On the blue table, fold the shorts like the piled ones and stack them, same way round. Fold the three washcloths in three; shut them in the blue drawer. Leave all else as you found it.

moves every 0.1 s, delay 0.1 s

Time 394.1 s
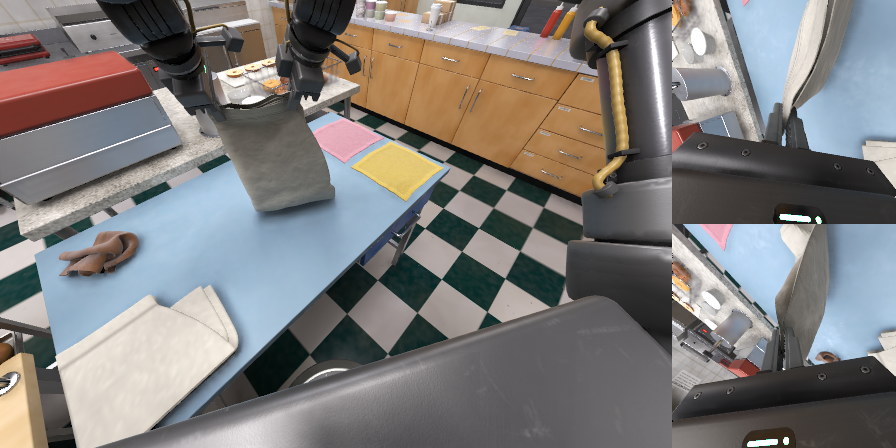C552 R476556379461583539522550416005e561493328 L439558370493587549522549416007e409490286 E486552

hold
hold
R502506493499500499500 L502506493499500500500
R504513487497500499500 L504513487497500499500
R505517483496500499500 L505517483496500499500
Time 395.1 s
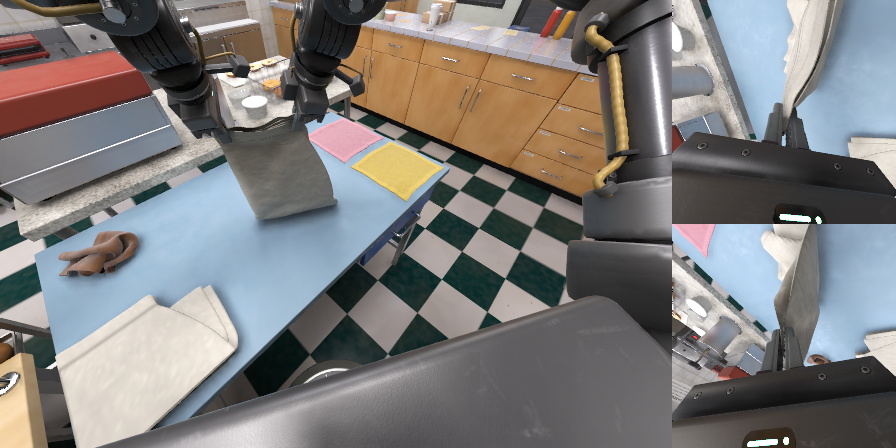C552 R479566370463587533523543413005e564495329 L442568361494590542523542412007e405492287 E486552

R505517483496500499500 L505517483496500499500
R505517483496500499500 L505517483496500499500
R505516483496500499500 L504517483497500499500
R505516483497500499500 L504516483497500499500
R505517483497500499500 L504517483497500499500
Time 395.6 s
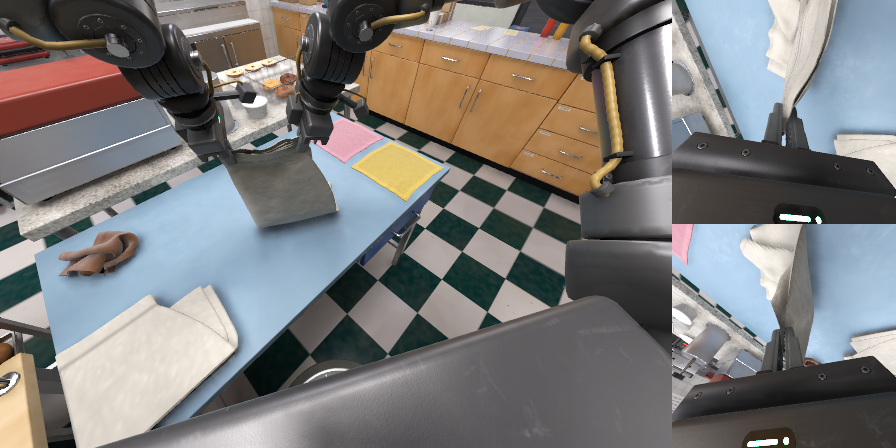C552 R481574362464589527524537410005e566498331 L444576353496593537524537410007e402495288 E486552

R504517483497500499500 L505517483497500500500
R504517483497500499500 L505517483497500500500
R504516483497500499500e501503502 L505516483497500499500e499503502
R505516483497500499500e501503502 L504516483497500499500
R505516483497500499500e501505503 L504516482497500499500
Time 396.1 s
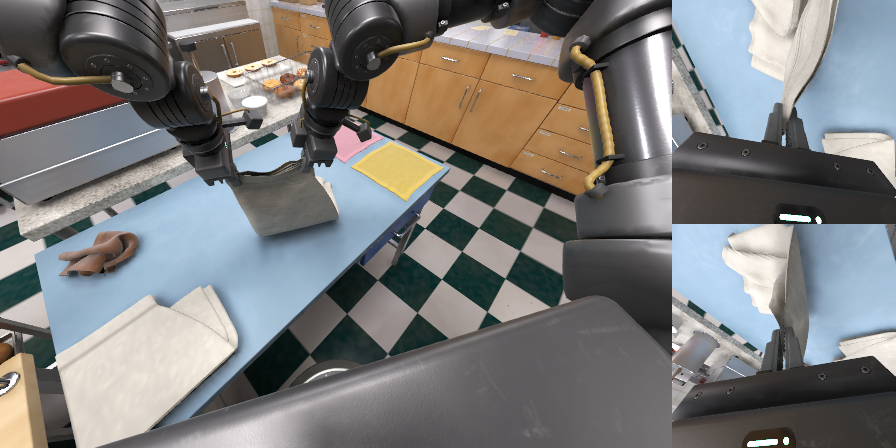C552 R483582354465591523524533409005e566500333 L447584344497594533524532409007e401497289 E486552

R504516483497500499500e501507504 L504516482497500499500
R504516484496500500500e500507504 L504516483497500499500
R504516484 L504516484497500499500
R505516483497500499500 L504516484497500499500
R505517482497500499500 L505517483496500500500
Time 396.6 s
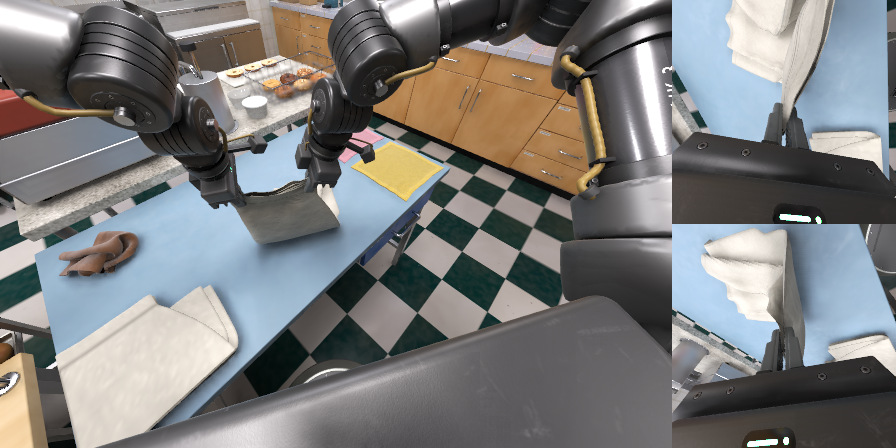C552 R485590346466592519524528407005e566504335 L449592336498596528525528407007e400501291 E486552

R504516483496500499500 L504517483497500500500
R504516484497500499500 L504516483497500499500
R504516484497500499500 L504516483497500499500
R504516483497500499500 L504516483497500499500
R504515484497500499500 L504515484497500500500
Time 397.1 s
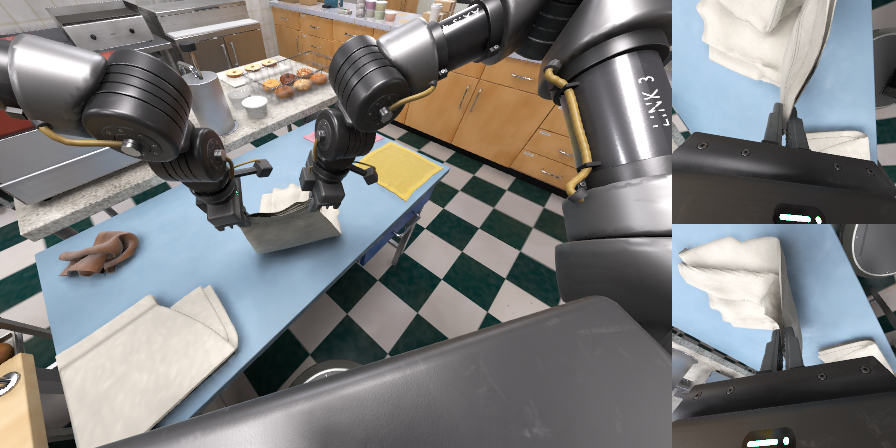C552 R487599338468593515525523406005e565508337 L451600328499597523525523406007e400505294 E486552

R503510489 L503510489
L502504495499500500500
R501500499499500500500
hold
hold
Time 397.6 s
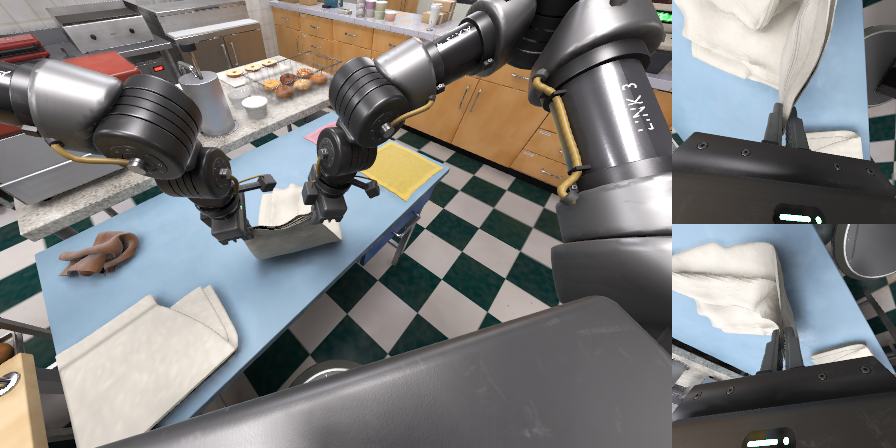C552 R488602334468594512525521405005e564510338 L452604325500598521525521405007e401506295 E486552

L500500500
hold
L499500500
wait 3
L500500499
hold
R501503497499497500500 L501504496499497500500
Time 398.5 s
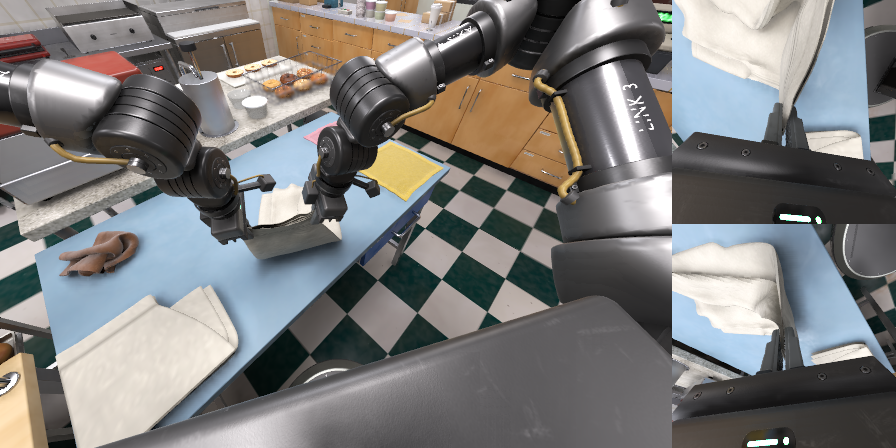C552 R488602334468594512525521405005e564510338 L452604325500598521525521405007e401507295 E486552

R502509491498493499500 L502509491498493499500
R503513487497490498500 L503513487498490499500
R504515486497489498500e498508503 L504514486497489498500
R503514485497488498500 L503515485497489498500
R503514485497488499500 L503515485497489498500
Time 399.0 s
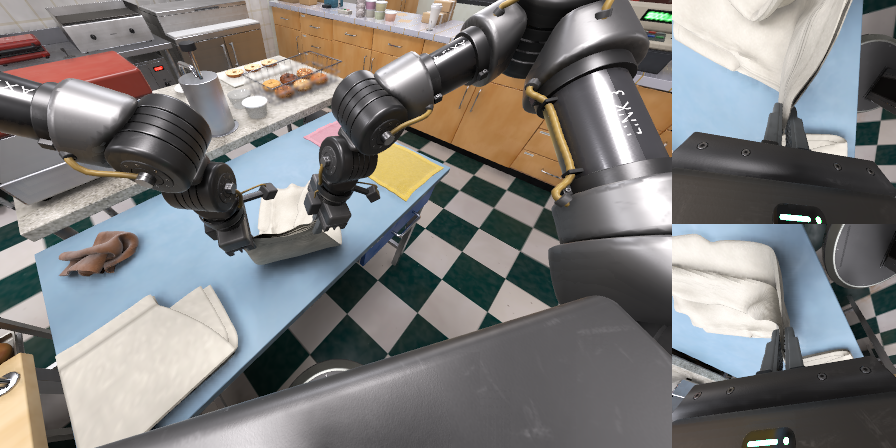C552 R490608329469595504539516410005e564513339 L453610319499598517540516410007e402510297 E486552

R503514485497488499500 L503515485497489499500e507507507
R504515486497489498500 L504514486497489499500e507506507
R505515486497489498500 L504514485497488498500e506508506
R504515485497488498500 L504515484497488498500
R504514485497488498500 L503515484497489498500
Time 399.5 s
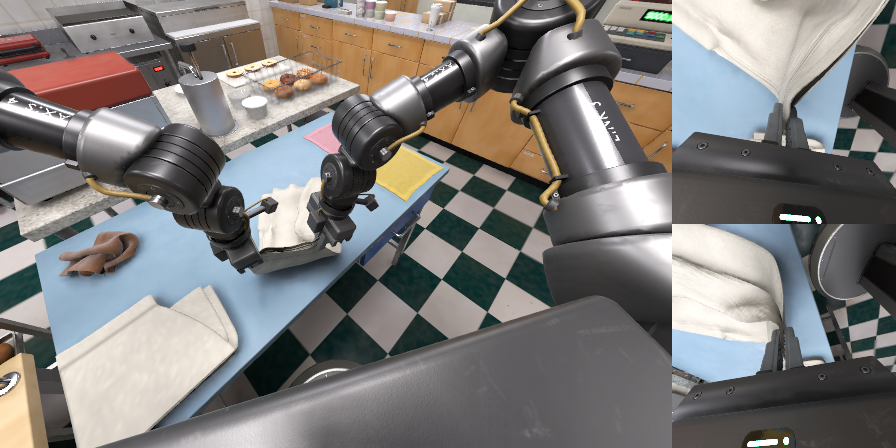C552 R491615322472596494556511418005e563519342 L455617312499599512557511418007e405514301 E486552

R504514485497488498500 L503514485497489499500
R504515486497489498500 L504515485497489499500
R504515485497489498500 L504515485497489499500
R504515485497491498500 L504515485497491498500
R504514485497495498500 L503515485497495497500
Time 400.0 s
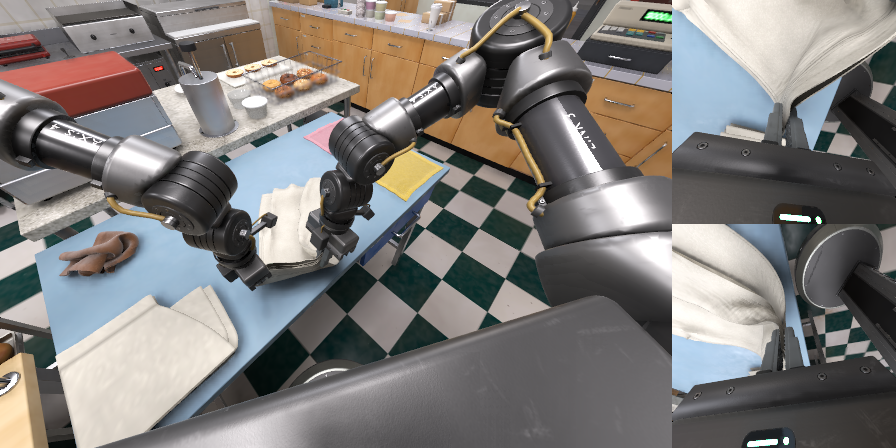C552 R493622315477596484570506429005e560525344 L457624305500600508570506429007e407521304 E486552

R504515484497498497500 L503516484497499497500
R505515484497500497500 L503516484497500497500
R505516484497500497500 L503515483497500498500
R505516484497500497500e488510501 L504515483497500497500
R505516484497499496500 L504516483497500497500
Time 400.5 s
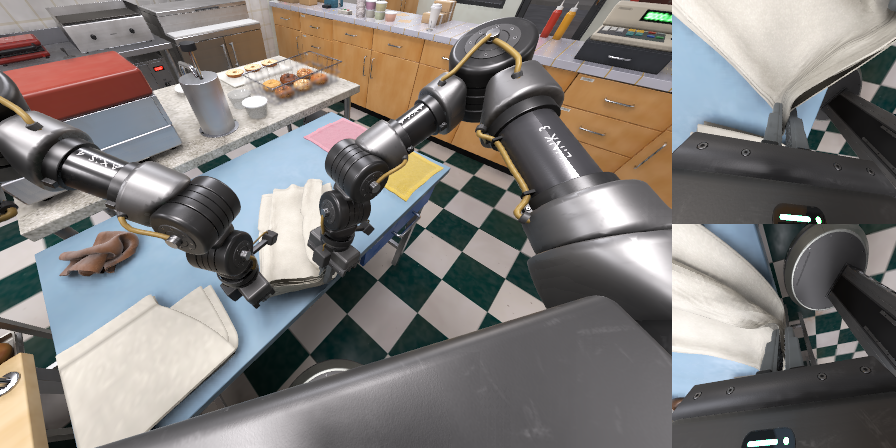C552 R495630307481596479571499430005e556531345 L459632297505600503571499430007e406529306 E486552

R505516484497499496500 L504516484497500497500
R505516484497500497500 L503516484497500497500
R505516484497500497500 L503516484497500497500
R504511488497500497500 L503512487
R503506493
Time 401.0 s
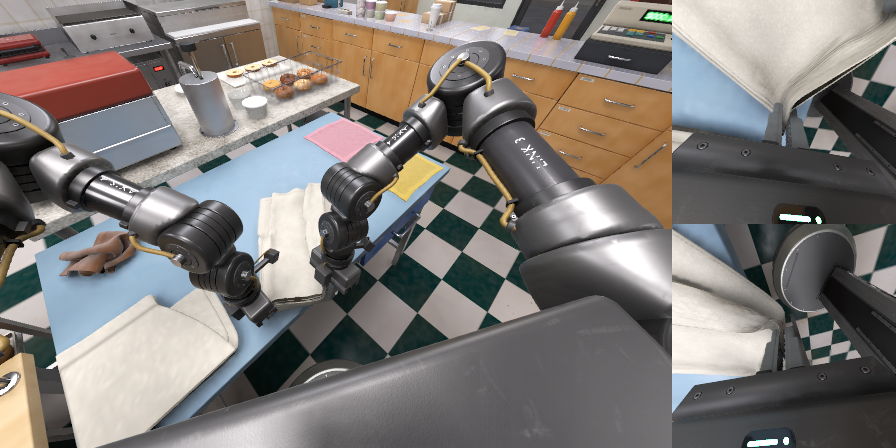C552 R497637300486596475571492430005e551537345 L461640290510600498572492431007e404539307 E486552

L500501497499501500500
hold
hold
hold
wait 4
R500500500500505500500 L499500501500506500500e502496500
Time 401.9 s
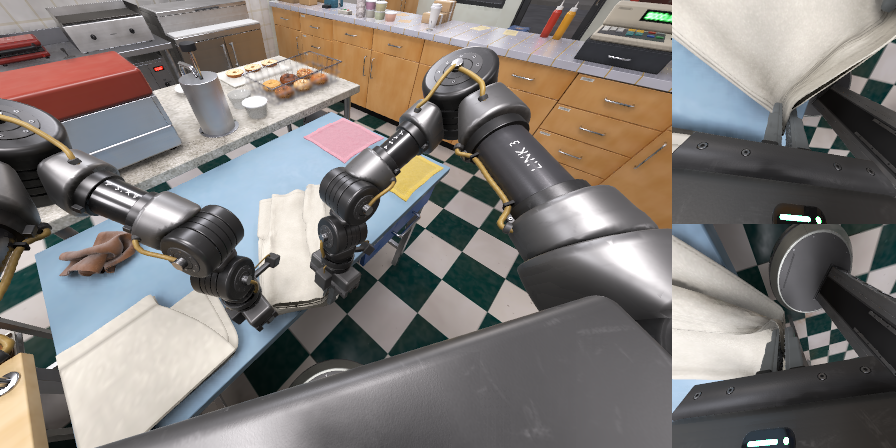C552 R497638300486596474571491430005e551538345 L461640289510599497571491430007e404540307 E486552

R501500500500511500500 L499500501500512500500
R501500500500516500500 L499501501500516500500
R501500500500516500500 L500501500500516500500
R500501500500516499500 L500501501500516500500
R500501500500516499500 L499501501500516500500
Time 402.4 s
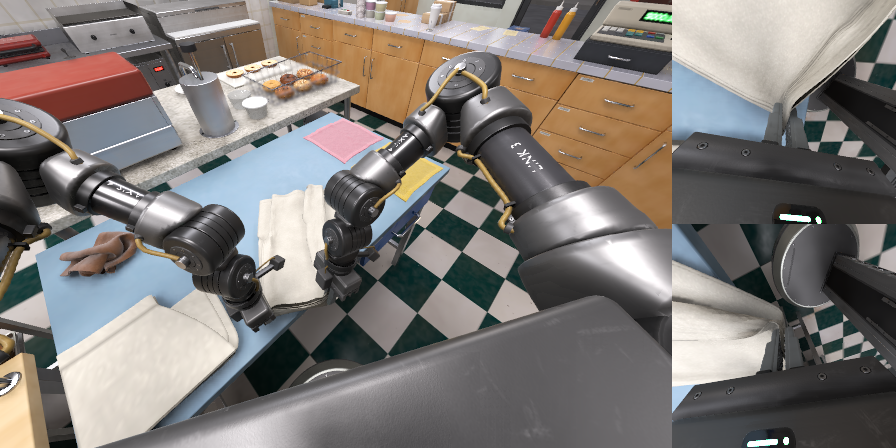C552 R497639300481596478556492417005e553540346 L461641290510599495555491417007e404540308 E486552

R500501500500516500500 L499501501500516500500
R501500500500516500500 L500500500500516500500
R501500500500516500500e501499500 L500500500500516500500
R500500500500515500500 L500500500501514500515
R500500500500510500500 L500500500501509500500
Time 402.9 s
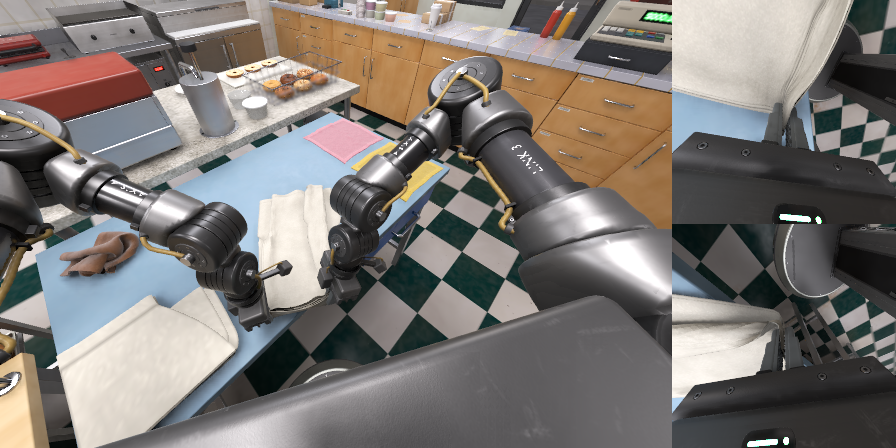C552 R497639300476596484532492406005e554540346 L461641290508599493531491405007e405540308 E486552

L500500500
hold
L500498500500500500503
L500489500500498501500
L500478501501495501503
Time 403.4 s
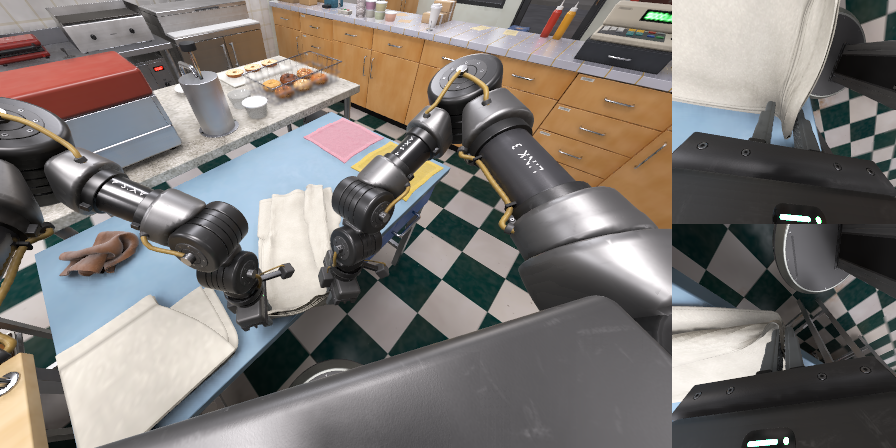C552 R497639300476596485526492404005e554540346 L461639290507600493526492404025e405538308 E486552

L500470501501494501500
L499468502501493501500
L499473504501491501500e501470492
L499481506500487501504
L498487508500486501500
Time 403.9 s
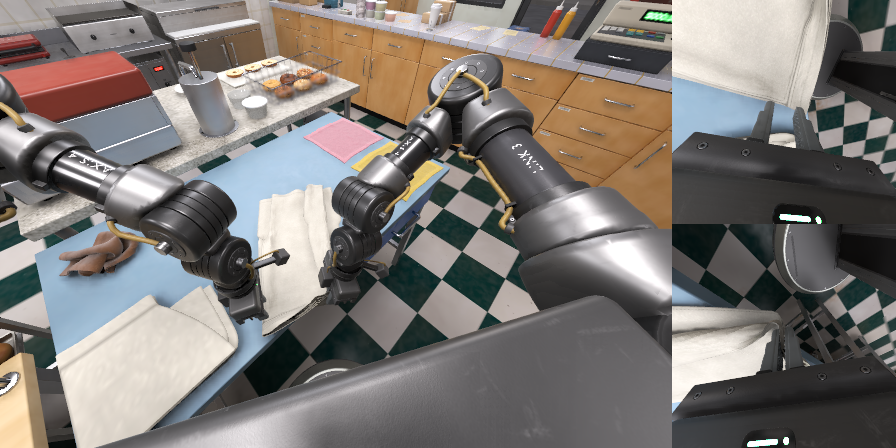C552 R497638300476596485526492404005e554540346 L460627291506600496538494408032e405524305 E486552

L498489511500485502500
L496490513500486502500
L496490516500486502504
L496491517501486501500
L496492519501485502500
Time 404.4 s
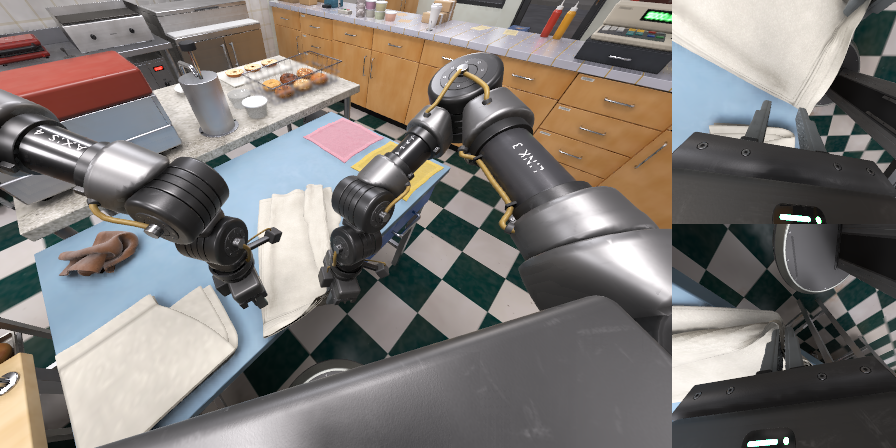C552 R497638300476596485526492404005e554540346 L459621298505600498561495421036e404519302 E486552

L495492520501485502500
L495493522500485502504
L495494522500486501500
L495495522500486501500
L494496522501486502500e501495499
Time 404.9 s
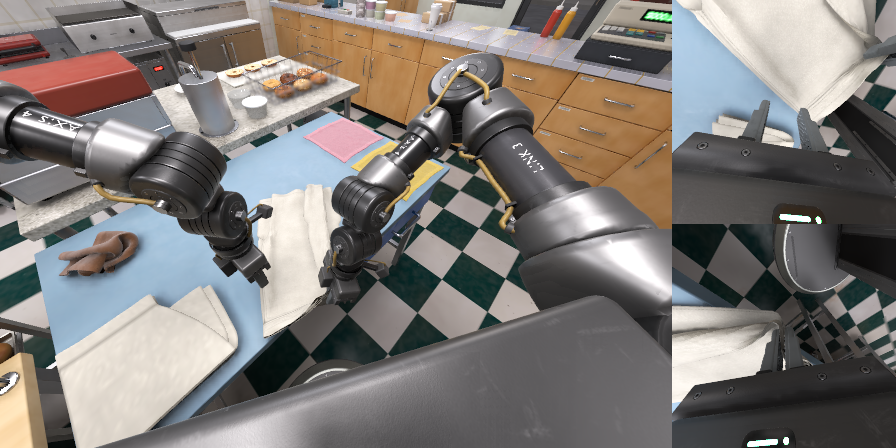C552 R497638300476596485526492404005e554540346 L456618308503600499579497438040e402517301 E486552

L495497521501485502504e503495500
L496497520501485502500
L496498519501486501500
L495499518500486501500
L495500518500485500500
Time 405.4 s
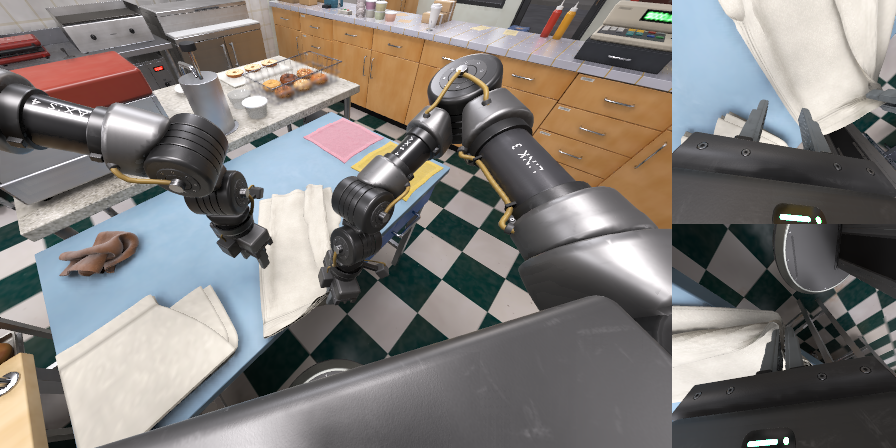C552 R497639300476596485526492404005e554540346 L454617317500600500590500457044e403517301 E486552

L496500518500485500500
L497501518501485500503
L497501518500486501500
L496501517500486500500
L496501518500485500500
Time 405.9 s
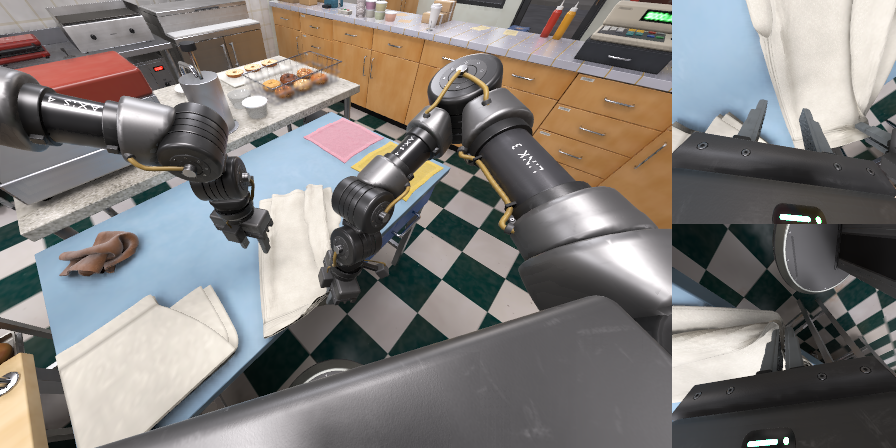C552 R497639300476596485526492404005e554540346 L452617326500600500598500480047e404519302 E486552

L496501518501485500500
L496501518501485500500
L496501517500486500500
L497501517500486500503
L497501518500486500500
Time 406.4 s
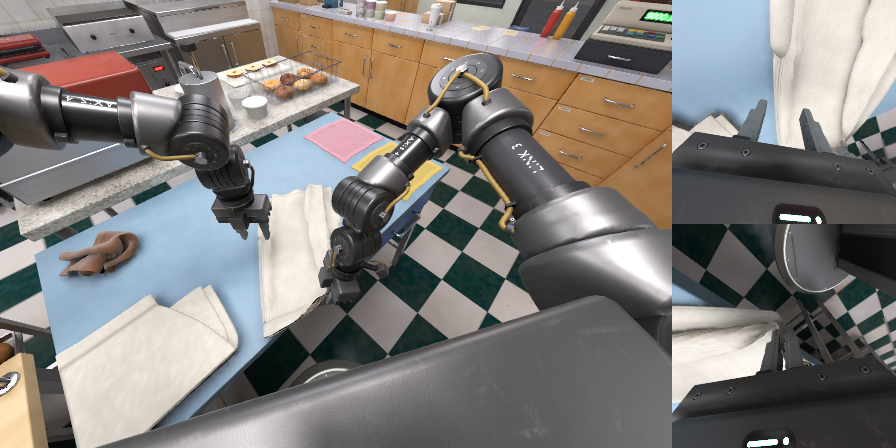C552 R497639300476596485526492404005e554540346 L450618335500600500600500505047e404522304 E486552

L496501518500485500500
L496501517500486500500
L498500511500491501500
hold
L500500500501499500500
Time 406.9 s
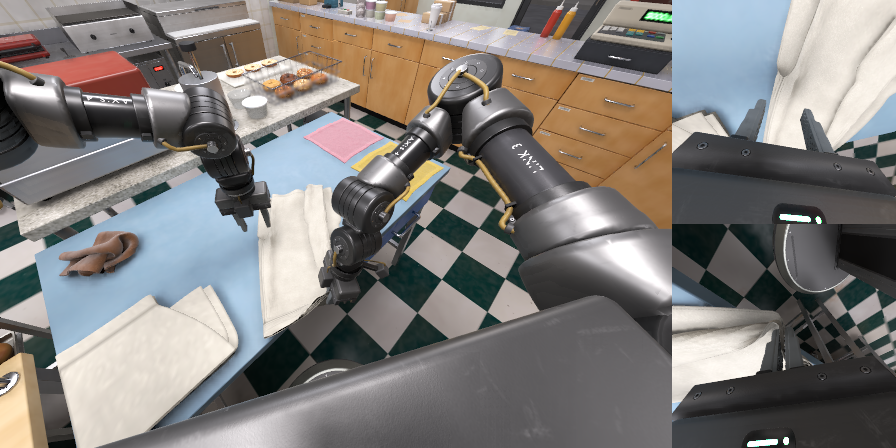C552 R497639300476596485526492404005e554540346 L449618342500600499597500525050e407524305 E486552

hold
hold
hold
hold
L503509513501502500500e510505505
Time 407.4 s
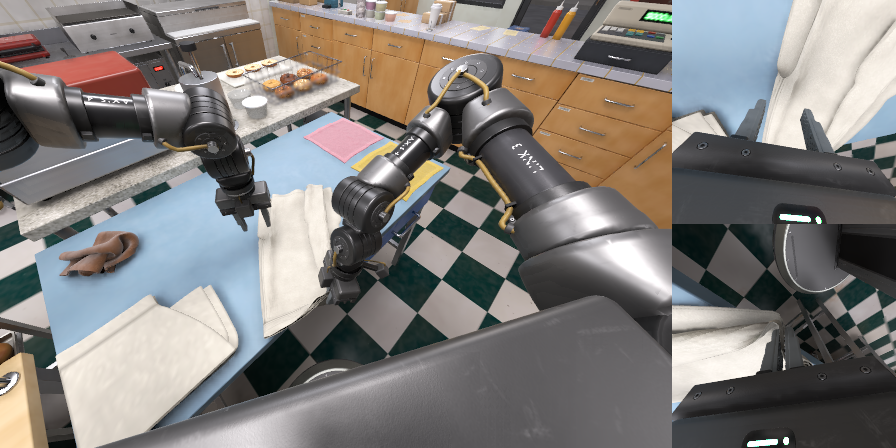C552 R497639300476596485526492404005e554540346 L448619342500600500597500526050e406524305 E486552

L505519525502503500497e516513509
L507527534503504499500e521520512
L506527534504503499500
L505526529505503499500
L504524521505503499500
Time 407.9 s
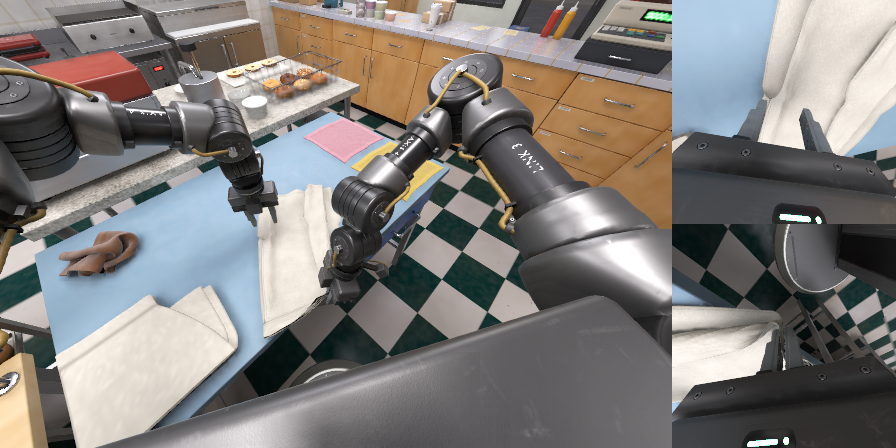C552 R497639300476596485526492404005e554540346 L451628354501600504598498521047e414532309 E486552

L502522513
L501520508
L500518504
L501515502
L501512500
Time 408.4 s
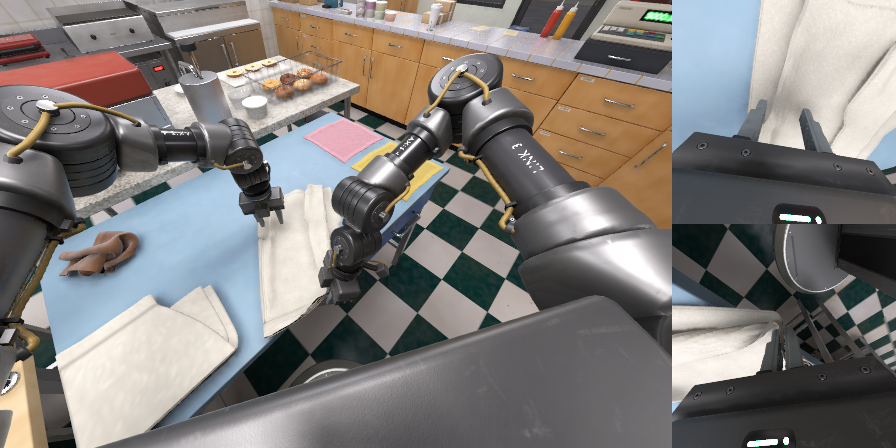C552 R497639300476596485526492404005e554540346 L451638360502600507598497519047e417540311 E486552

L500509500
L500507500
L500506500
L500504500
hold
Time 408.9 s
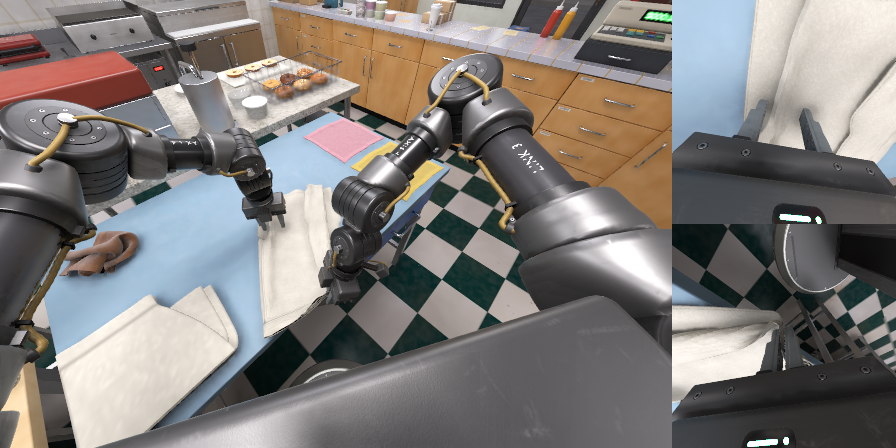C552 R497639300476596485526492404005e554540346 L451643360502600507598497519047e417543312 E486552

hold
L500500500500501500497
L500500500500501500509
hold
hold
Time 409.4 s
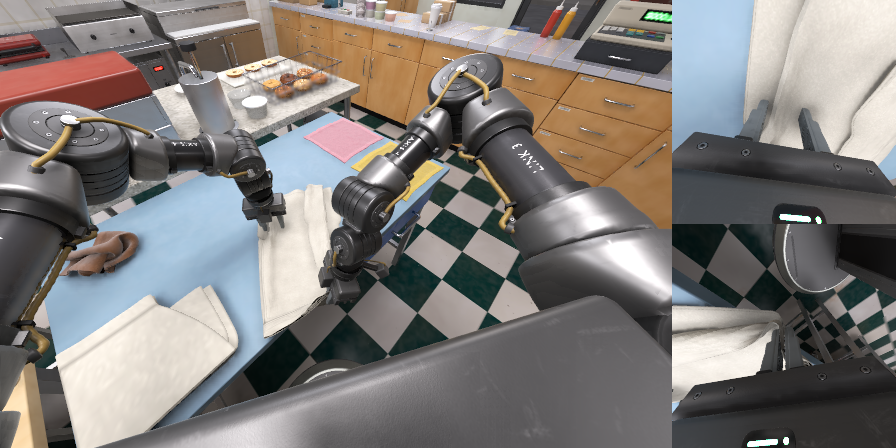C552 R497639300476596485526492404005e554540346 L451643360502600507598497518046e417543312 E486552

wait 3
L499499499500500500494
L498499499500500500490
L497500499
L497500499500500500495
L497500499
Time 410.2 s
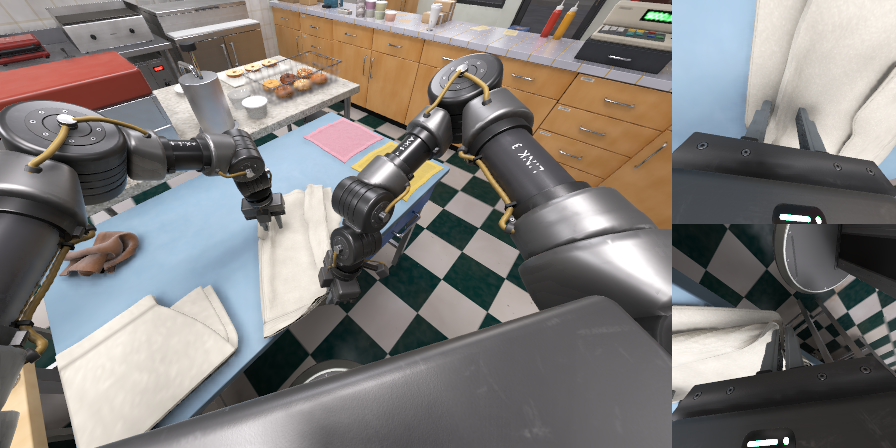C552 R497639300476596485526492404005e554540346 L451643360502600507598497518031e417543312 E486552

L497500499500500500495
L497500499
L496500499500500500495
L496500499
L497500499500500500494
